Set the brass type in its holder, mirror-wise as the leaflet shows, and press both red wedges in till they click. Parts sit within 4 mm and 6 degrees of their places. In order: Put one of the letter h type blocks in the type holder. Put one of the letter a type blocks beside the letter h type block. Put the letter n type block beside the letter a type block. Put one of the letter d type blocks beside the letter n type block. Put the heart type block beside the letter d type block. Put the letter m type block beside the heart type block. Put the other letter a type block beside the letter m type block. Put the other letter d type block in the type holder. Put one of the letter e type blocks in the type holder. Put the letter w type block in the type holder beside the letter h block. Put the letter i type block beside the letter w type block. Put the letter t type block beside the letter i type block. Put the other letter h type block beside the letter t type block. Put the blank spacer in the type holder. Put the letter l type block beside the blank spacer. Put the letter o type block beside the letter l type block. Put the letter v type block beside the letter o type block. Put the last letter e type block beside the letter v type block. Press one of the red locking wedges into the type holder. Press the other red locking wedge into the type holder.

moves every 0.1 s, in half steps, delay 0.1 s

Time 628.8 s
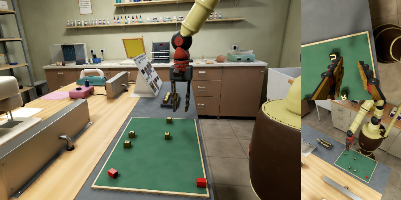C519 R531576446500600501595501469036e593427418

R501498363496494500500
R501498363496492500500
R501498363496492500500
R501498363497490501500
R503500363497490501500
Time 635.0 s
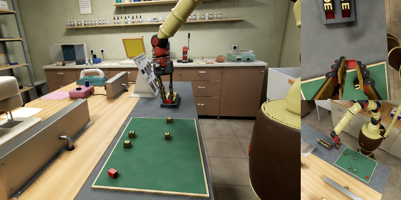C519 R520576486513599495595486472023e577439438

R492514628501492492500
R493516609500492494500
R495512578502494494500
R497510546501494496500
R499504519
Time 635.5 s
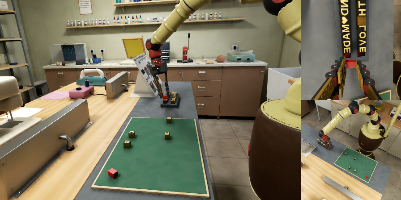C519 R518580515520598494595479477023e570455456

hold
hold
R499496497502500501500
hold
hold
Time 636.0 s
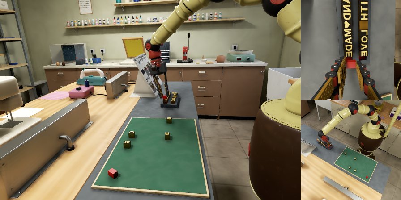C519 R518581516520598496595479478023e570457457

hold
hold
R501496496
hold
R501496496
R501494496
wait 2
R501510498
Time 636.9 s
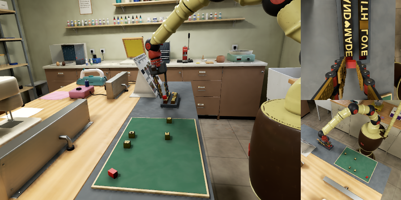C519 R518581516520598496595479478023e570456457

R501522498
R501526496
R501518498
R501512498
R501506498
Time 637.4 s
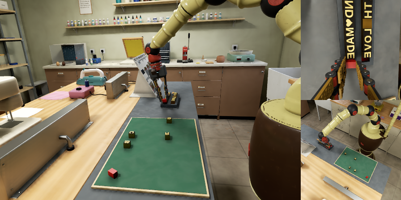C519 R517586516520598496595479478023e568459458

R499502497501500503500
R499500497502500505500
R503502497504500512500
R505504498504500521500
R508504497505500526500
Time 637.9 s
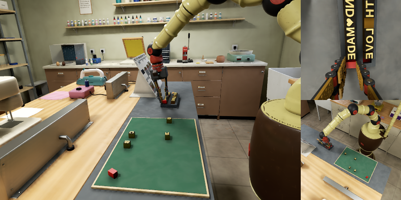C519 R518588516515599497596485478023e570458458

R508504497505500526500
R507508499504500517500
R503508497
R501506496
R501508496
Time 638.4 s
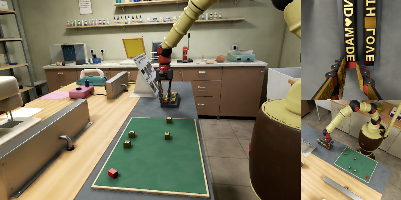C519 R519589516500600501598500478023e576453456

hold
hold
R501500496
R501494496
R501492496
hold
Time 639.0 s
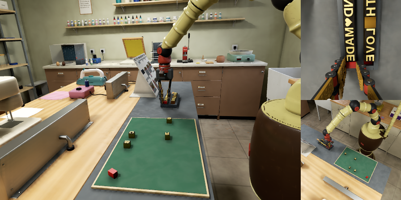C519 R519589516500600501598500478023e576453456

hold
R501496496
R501500496498500499515
R501500496498500499508
hold
hold
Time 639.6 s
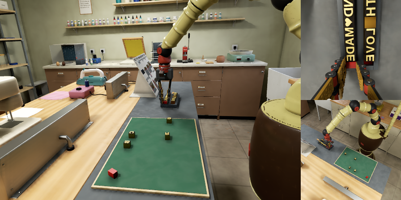C519 R519589516500600500598500478023e576453457

hold
hold
hold
hold
R501486498
R501476498
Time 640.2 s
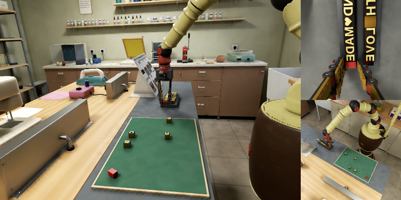C519 R519590515500600500598500478032e576453457

R501462498
R502456494500500500504
R497454486500502500500
R493460469500504500500
R483466441500506500500
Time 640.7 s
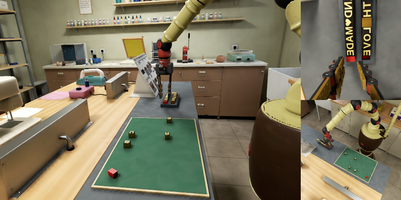C519 R519581514500600500597500477032e578448454

R472472413500510500500
R467482390500512500500
R463488377500512500500
R462492373500512500500
R461494372498512499500
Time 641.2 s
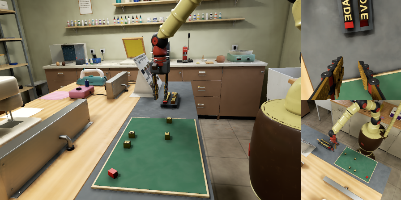C519 R511576489500600501595500468036e578441441

R461498372498512499500
R462498373498510499500
R462498375497510501500
R462496375497510501500
R460496374497510501500
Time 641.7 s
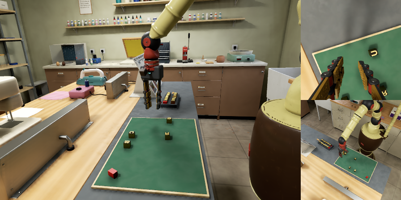C519 R499576453500600501591500458036e573437422

R462498375497510501500
R462498375497510501500
R462498375498510499500
R462496375498510499500
R462498375497510501500
